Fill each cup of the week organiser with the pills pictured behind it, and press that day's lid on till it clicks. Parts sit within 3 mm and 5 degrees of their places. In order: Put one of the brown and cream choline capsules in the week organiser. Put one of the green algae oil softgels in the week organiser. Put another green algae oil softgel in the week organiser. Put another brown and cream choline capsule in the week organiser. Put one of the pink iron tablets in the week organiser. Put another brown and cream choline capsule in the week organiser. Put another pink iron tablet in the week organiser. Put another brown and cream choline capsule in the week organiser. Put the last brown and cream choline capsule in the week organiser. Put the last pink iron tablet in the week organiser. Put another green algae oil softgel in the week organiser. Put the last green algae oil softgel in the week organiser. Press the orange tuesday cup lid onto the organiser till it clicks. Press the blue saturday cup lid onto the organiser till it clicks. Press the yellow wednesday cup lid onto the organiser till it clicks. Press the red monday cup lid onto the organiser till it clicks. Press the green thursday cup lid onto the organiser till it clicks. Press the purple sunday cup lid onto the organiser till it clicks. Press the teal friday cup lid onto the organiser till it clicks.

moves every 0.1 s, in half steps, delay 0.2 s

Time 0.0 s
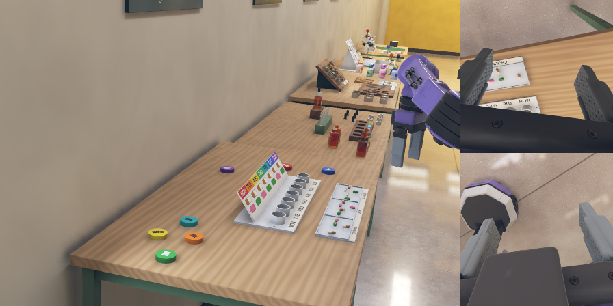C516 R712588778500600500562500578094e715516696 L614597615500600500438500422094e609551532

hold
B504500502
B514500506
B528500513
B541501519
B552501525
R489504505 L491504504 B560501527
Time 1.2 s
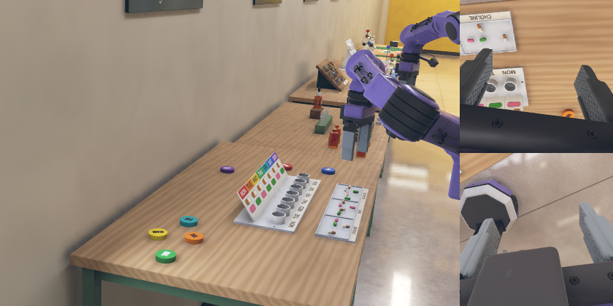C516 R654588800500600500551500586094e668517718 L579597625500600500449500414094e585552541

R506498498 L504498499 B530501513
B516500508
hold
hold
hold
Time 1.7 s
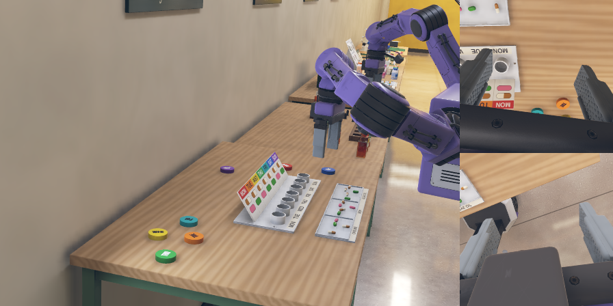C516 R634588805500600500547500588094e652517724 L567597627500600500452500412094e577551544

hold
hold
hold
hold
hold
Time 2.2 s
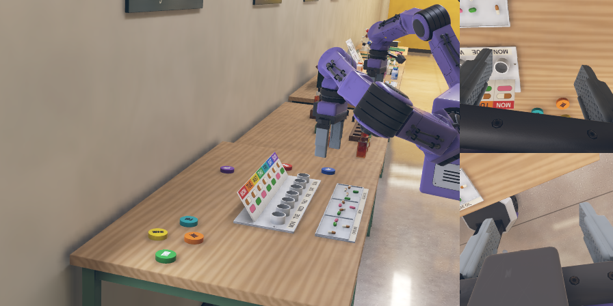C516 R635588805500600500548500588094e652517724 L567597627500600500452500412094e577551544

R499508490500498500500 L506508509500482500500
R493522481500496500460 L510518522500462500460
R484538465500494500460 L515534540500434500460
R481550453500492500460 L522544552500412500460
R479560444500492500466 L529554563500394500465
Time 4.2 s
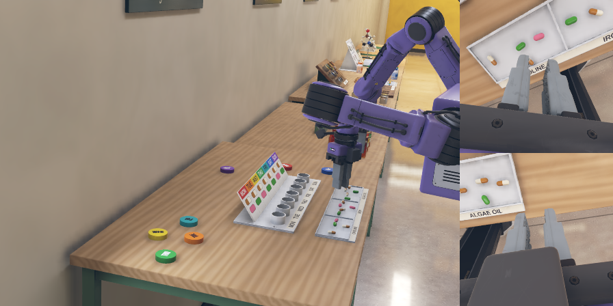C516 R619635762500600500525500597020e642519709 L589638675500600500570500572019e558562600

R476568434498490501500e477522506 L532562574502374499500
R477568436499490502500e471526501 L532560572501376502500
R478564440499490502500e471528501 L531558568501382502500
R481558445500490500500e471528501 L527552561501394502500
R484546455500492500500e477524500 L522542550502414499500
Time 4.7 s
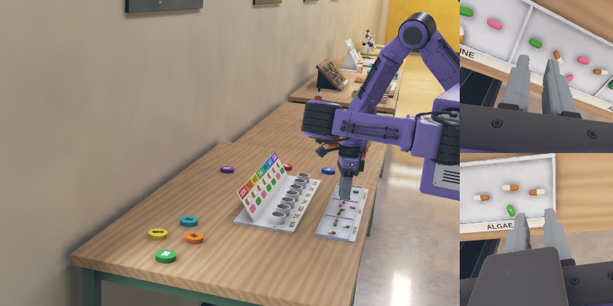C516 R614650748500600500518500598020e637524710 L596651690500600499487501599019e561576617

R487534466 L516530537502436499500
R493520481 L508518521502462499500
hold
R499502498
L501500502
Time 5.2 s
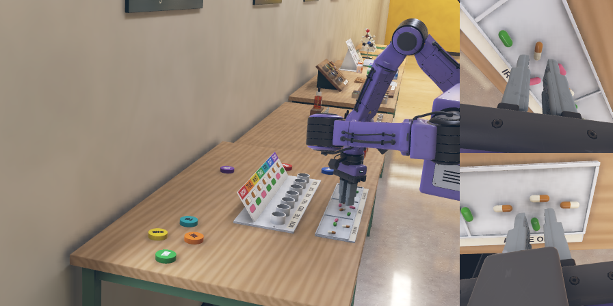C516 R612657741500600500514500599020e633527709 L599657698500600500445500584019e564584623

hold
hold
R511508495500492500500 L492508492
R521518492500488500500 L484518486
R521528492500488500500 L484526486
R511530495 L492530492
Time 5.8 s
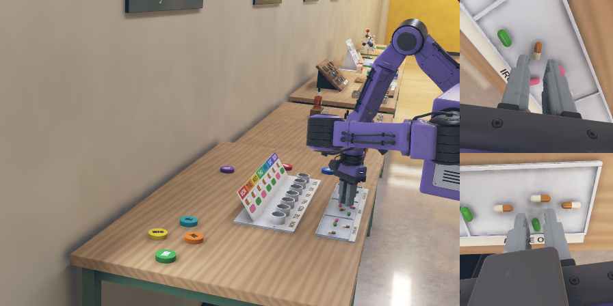C516 R613658741500600500511500599020e634527711 L598658697500600500445500583019e564584622

R504522499 L498522499
R500512500500500500488 L500512500500500500489
hold
hold
L500500500500500500497
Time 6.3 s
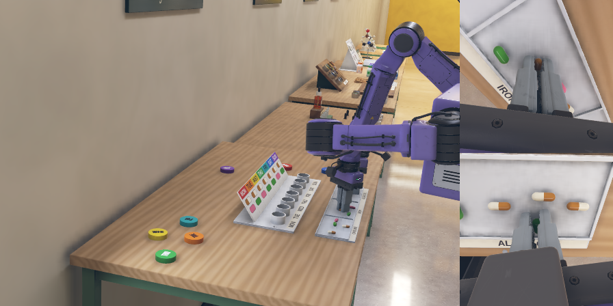C516 R614662740500600500509500600010e633529714 L597662696500600500445500584008e564586621

hold
hold
R500498500500498500500 L500498500
R498484501500492500500 L498484501500496500500
R493470504500482500500 L492470500500492500500
R471460514500462500500 L467460501500480500500
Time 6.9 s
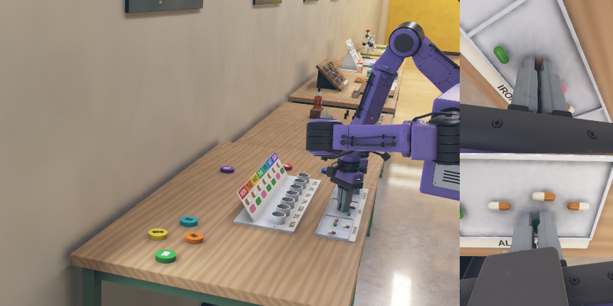C516 R614662740500600500507500600010e633529714 L597662696500600500445500583007e564586621

R445460527500442500500 L439460498500470500500
R419468538500426500500 L411468499500462500500
R406476544500418500500e485520514 L395476501500458500500
R401484547500416500500 L388484501500456500500
R401486549500414500500 L388486501500456500500
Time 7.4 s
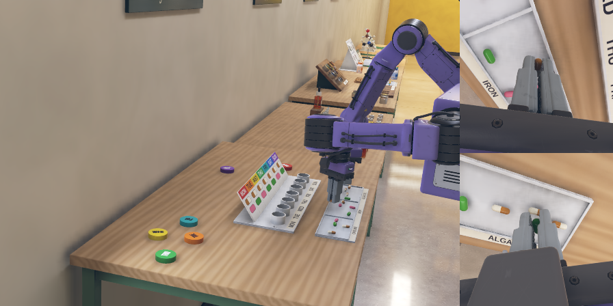C516 R603654746500600500467500594010e634528714 L584654696500600500428500570007e561582617

R399486550502414501500 L388486501500456500500
R401488547502414501500 L390488500498456501500
R407494546501420502500 L396494499498458501500
R416502541500428500500 L407504500501462502500
R442514530500442500500 L434516499501470502500
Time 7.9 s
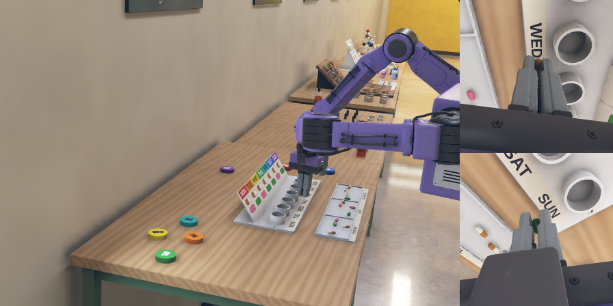C516 R581652756500600500417500556010e630537722 L560652696501600500410501543007e560581614

R467524515501456502500 L463524500501478502500
R487522506501474502500 L485520500
hold
hold
L502502499
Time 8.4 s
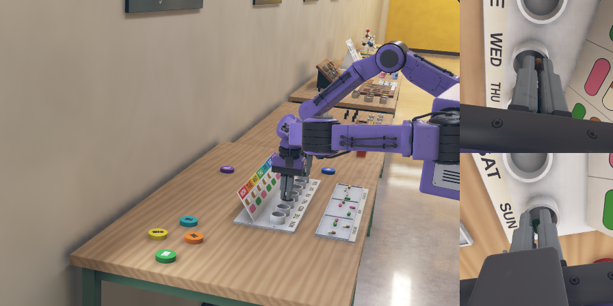C516 R574655760500600500404500528010e628545728 L551655696500600500404500529007e560584614

hold
hold
hold
R502500499500500500509 L500498500500500500509
hold
hold
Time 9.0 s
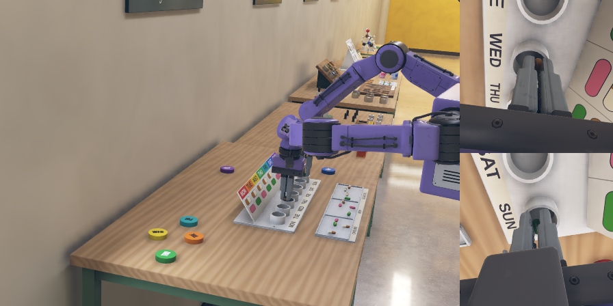C516 R574655760500600500404500528010e628545728 L552655696500600500404500529007e560584614

L500500500
R500498500 L502498499
R501488498 L508488498500508500500
R507480496 L518478497500520500514
R527480485e510468483 L543478491500546500500
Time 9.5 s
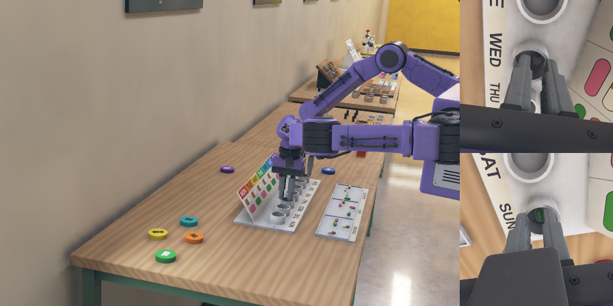C516 R574655760500600500404500528019e628544728 L552655696500600500404500529016e560584614

R547486475 L573488485500570500500
R565498466 L596500479500588500500
R573504462 L608508477500598500500
R574512460 L612512478500604500500
R574514460 L612516478498604499500
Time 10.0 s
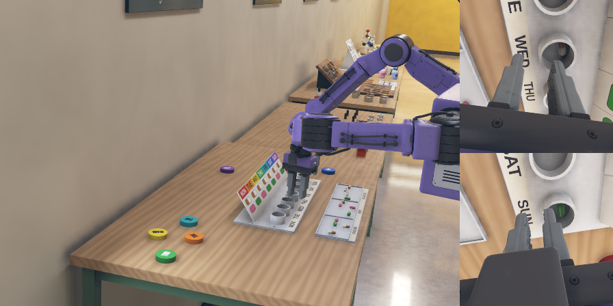C516 R582653755500600500404500529019e631536724 L564652694499600500425499566030e559580611

R574514460 L612516478499604498500
R575514461 L612514476500604500500
R571514462 L606512478500598500500
R565512466 L596512479500590500500
R550510472 L574510484499570498500
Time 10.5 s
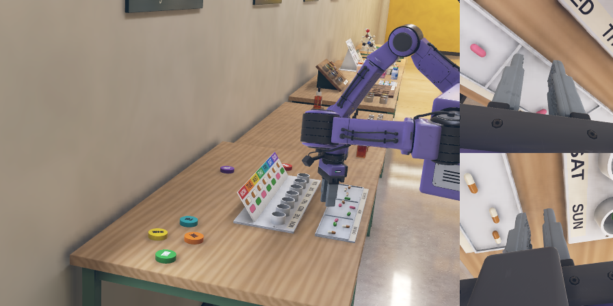C516 R597655747500600500404500528019e636529722 L588655689500600501492499600030e560578614

R536508480 L555508489499552498500
R520504489 L531504494500530500500
hold
R503500497
hold
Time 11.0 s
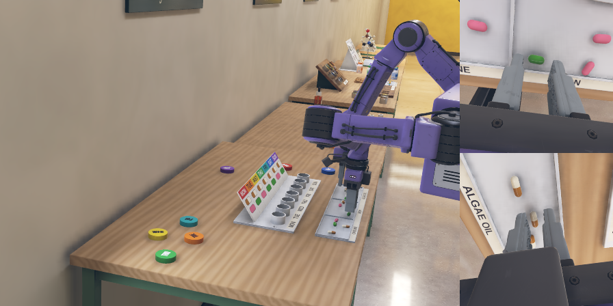C516 R606657742500600500404500528019e638527722 L601657686500600500535500594030e561577617

L500500500
hold
R501504504 L494504502
R505512509 L485512504
R505522511 L481520505
R505528509 L485528504
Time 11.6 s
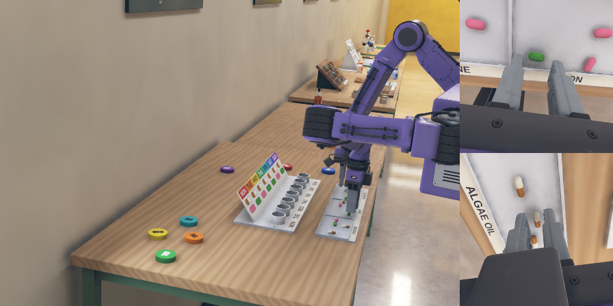C516 R607658742500600500404500528019e638527723 L601658686500600500536500593030e561577617

R501526504 L493526504
hold
R500506500
hold
hold
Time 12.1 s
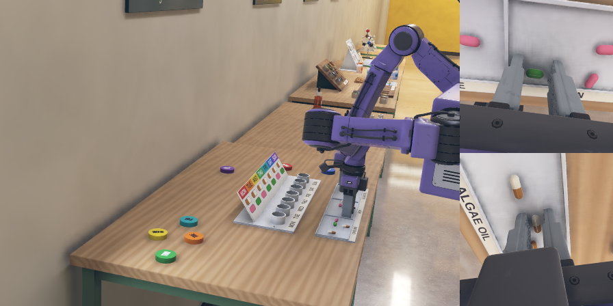C516 R607662744500600500404500528019e636530725 L599662687500600500536500593030e561580617

R500500500500500500490 L499500498500500500487
hold
hold
R500500500500500500497
hold
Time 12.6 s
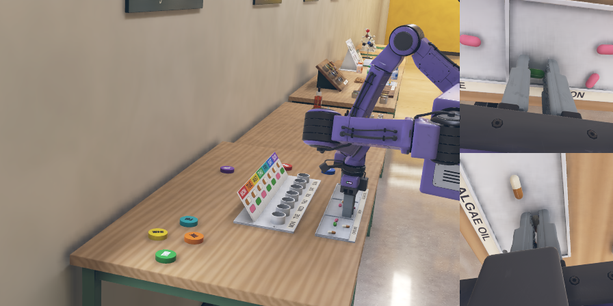C516 R607662744500600500404500528008e636531725 L599662687500600500536500593019e561580617

hold
R500498500 L500498500
R500486500 L499486502
R494472502 L491470506500498500500
R474462511e506484482 L470460518
R452460523 L445460533500496500500
R431466535 L420468548
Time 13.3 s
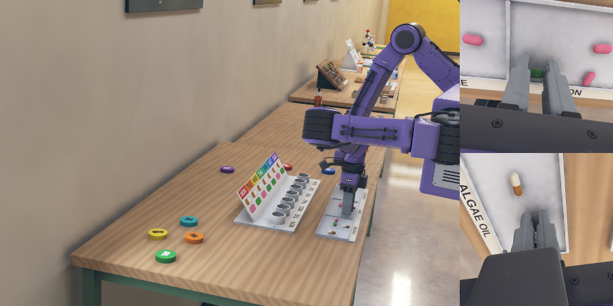C516 R606659744500600500404500528007e637528723 L597658688500600500535500594019e561577617

R416476541 L406476558499496498500
R410482545 L399482562500496500500
R409486545 L399484562500494500500
R410486545 L401486562
R410488543 L402488559501496502500
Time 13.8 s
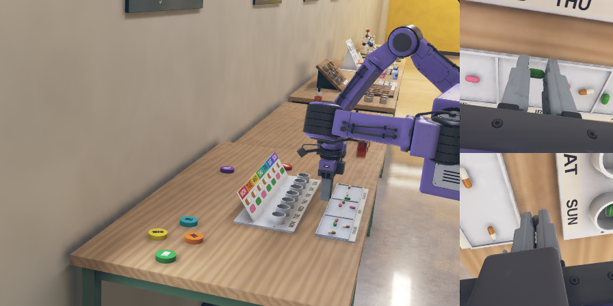C516 R589653752500600500404500528007e634533724 L578653700500600500532500595019e562575620

R416496541 L405494556501496502500
R425504537 L416504551
R449516526 L439516537500496500500
R471522514 L466526521
R489520505 L488522507
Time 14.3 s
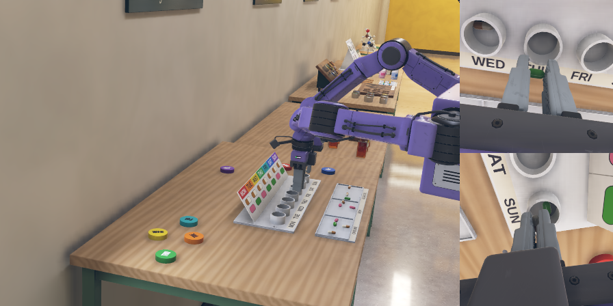C516 R572653761500600500404500528007e628544728 L559652711500600500530500596019e568577630

hold
L499504498
L500502500502500501500
hold
L500500500
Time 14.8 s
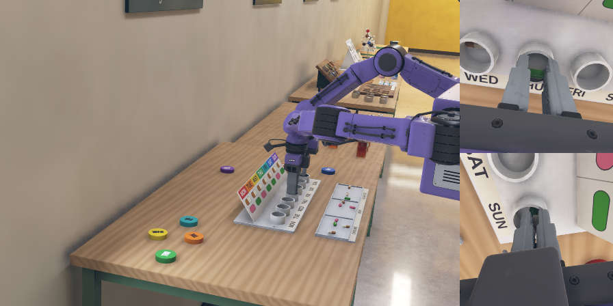C516 R571655761500600500404500528007e627547729 L558655712500600500529500596019e569579632

hold
hold
R501500498500500500511 L500500500500500500511
hold
R500500500
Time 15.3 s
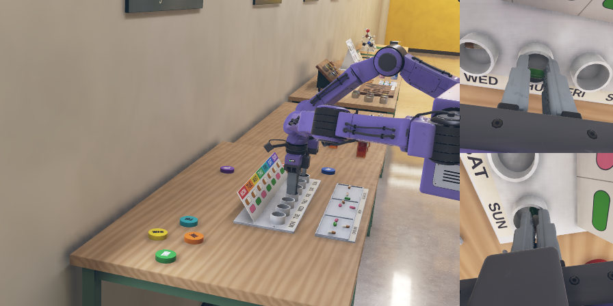C516 R571655761500600500404500528013e627547728 L558655712500600501529500596030e569579631

Re496500493
R504492499 L504494499
R511482495 L510482497
R530478490500502500500 L530478494500498500500
R559484482500504500500 L557482489500496500500
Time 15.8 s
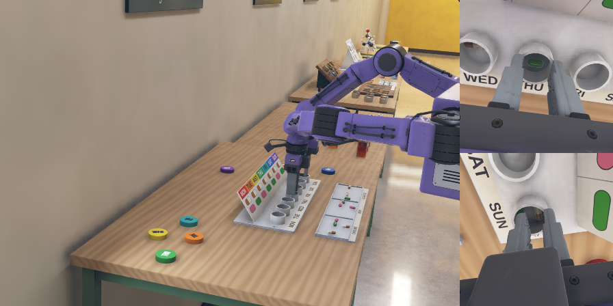C516 R571654761500600500404500528018e627546727 L558655712500600500529500596030e568579631

R585496475 L583496486
R603506468500504500500 L599506482500494500500
R611512464500504500500 L607512482500494500500
R612514464500504500500 L611516481500494500500
R609516465500504500500 L607516482498494499500
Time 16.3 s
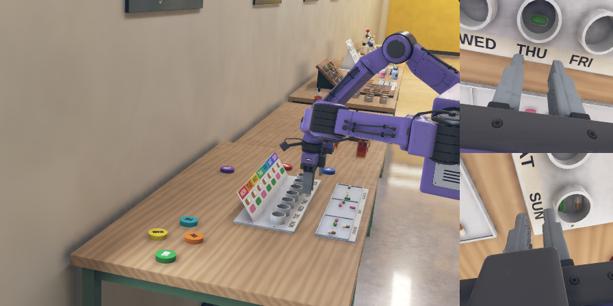C516 R588653756499600500405499531018e633534726 L574654709499600501526499597030e567577628

R601516469499504498500 L599516482
R586514473499504498500 L583512486499496498500
R565510481e515484496 L565510489
R544506486 L542506493500498500500
L521504494
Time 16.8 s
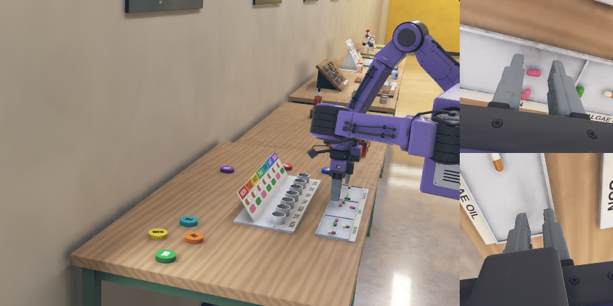C516 R608657750499600500406499534018e640527726 L594656706500600500522500597030e568578630

hold
L502500499
R500500500500502500500
hold
hold
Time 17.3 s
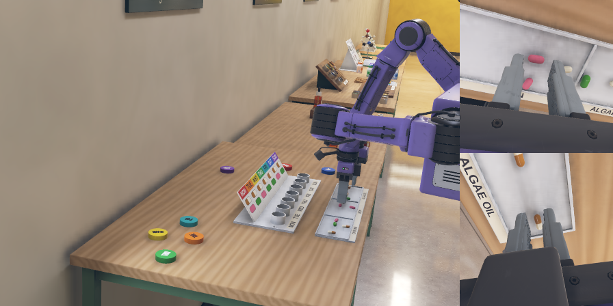C516 R611657749500600500406500534018e640527725 L597657705500600500522500598030e568579630

R505508511 L490508501
R508516521500502500500 L480516503
R508526521 L480526503
R504528514 L488528503
R501522504 L496522501
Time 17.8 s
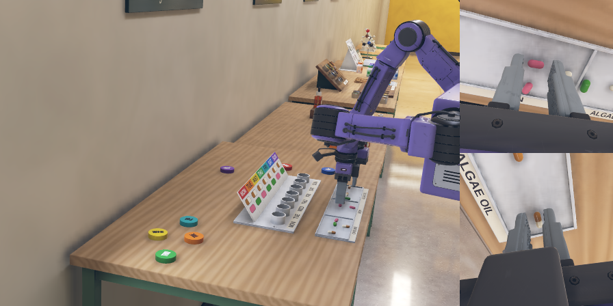C516 R612659751500600500406500535018e640528728 L595659706500600500522500598030e568580630

hold
hold
hold
R500500500500500500490 L500500500500500500487
L500500500
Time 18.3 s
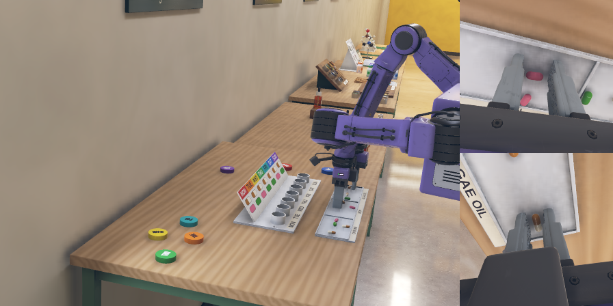C516 R612662752500600500406500535018e639530729 L594662706500600500522500598030e568581630

hold
R500500500500500500497
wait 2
R498496501 L500496500
R496482499 L498482499
R485464498 L489466497
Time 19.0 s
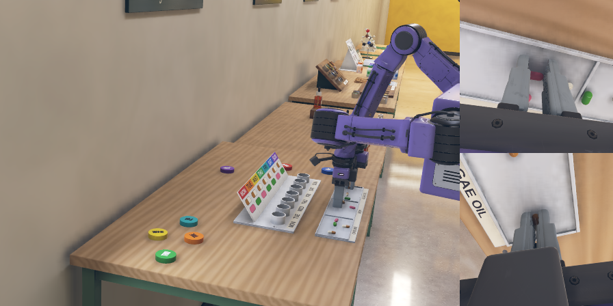C516 R612662752500600500406500535007e639530729 L594662706500600500522500598019e568581630

R454456492500498500500 L460458488500502500500
R418458487500496500500 L425458481
R386468483500494500500 L396468474500504500500
R368476479500494500500 L378476470500506500500
R362482479500494500500e449540464 L374482470500506500500
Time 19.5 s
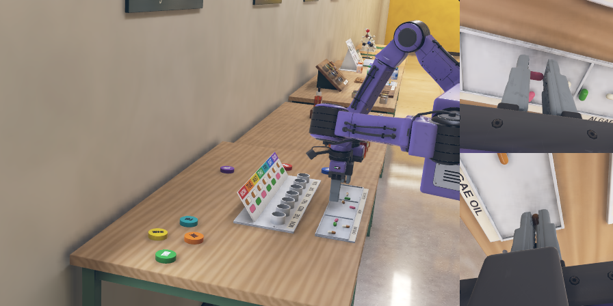C516 R604655751499600500406499534007e637528724 L587655704500600500523500597019e565576625

R361484477500494500500 L374484469500506500500
R370490479 L383488471500506500500
R385498479500496500500 L394498474
R418514487501496502500 L423512481500504500500
R450524493 L454524490
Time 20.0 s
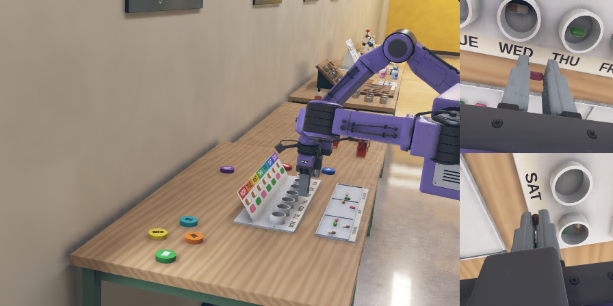C516 R575651746500600500405500530007e627539718 L561651698500600500527500596019e561574616

R479524497 L482522494
L496512499
hold
hold
R500500500500500500511 L500500500500500500511
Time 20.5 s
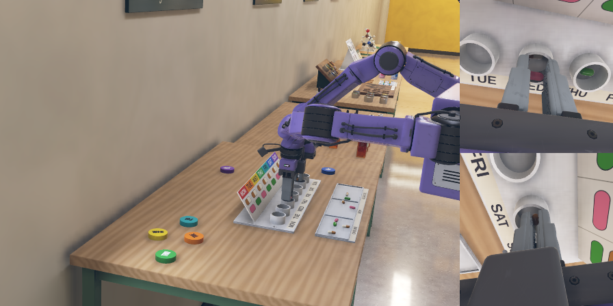C516 R566655745500600500404500529007e624545718 L552655696500600500529500596019e560576615

hold
L500500500
hold
R502498499 L502498499
R508488498 L507488496
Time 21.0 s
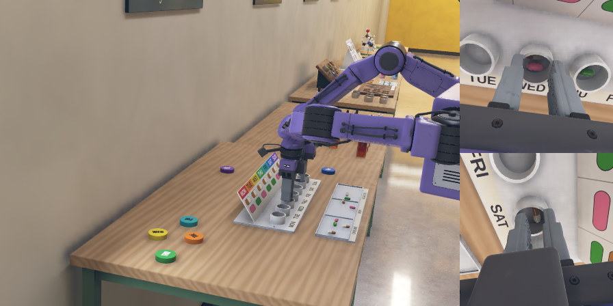C516 R566655745500600500404500529018e624545718 L552655696500600500529500596030e560576615

R517478493 L518478489
R543480484 L544480472500502500500
R571488473 L569490455500504500500
R595502462 L592504442500506500500
R607510457e532446479 L601510436500508500500
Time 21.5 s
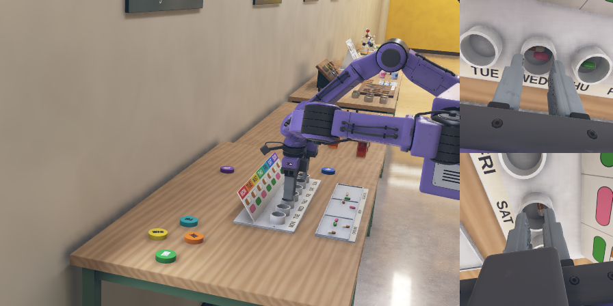C516 R570652743500600500404500529018e627538717 L557652693500600500529500596030e559574611

R611516458e530452482 L606516432500508500500
R610518460e529458486 L606518432
R604516462e527466493 L601518438499506498500
R594514463 L590514443498506499500
R575512472 L573512454
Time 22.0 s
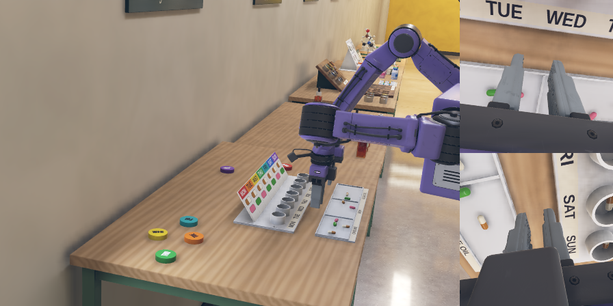C516 R592655735499600500404499529018e633528713 L578655680499600501534499594030e557573602

R554508479 L553508465498504501500
R532506487 L530506482
hold
hold
hold
